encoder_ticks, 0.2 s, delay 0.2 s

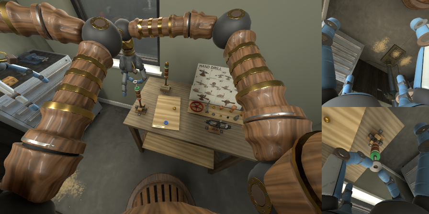R joints 11 107 -100 83 108 -83 10, 694 93 293, -1 -1 -100, 50 87 -1, 25, tips 0 -21 163, 116 0 177, 0 23 163, -115 0 177. L joints -21 103 70 116 -107 -101 -44, 490 534 426, 5 1 -100, -56 -83 -4, 195, tips 0 110 179, 110 0 179, 0 -110 179, -110 0 179. Torso joints 304. Camera 114 -5 762, 61 -7 -79, -10 -99 0
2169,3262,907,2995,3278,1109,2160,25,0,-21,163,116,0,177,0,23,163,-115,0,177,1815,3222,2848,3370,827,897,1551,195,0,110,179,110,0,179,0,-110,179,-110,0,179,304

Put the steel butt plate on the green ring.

2173,3260,907,3002,3271,1118,2163,10,0,-15,159,116,0,177,0,13,157,-115,0,177,1815,3222,2848,3370,827,897,1551,195,0,110,179,110,0,179,0,-110,179,-110,0,179,304
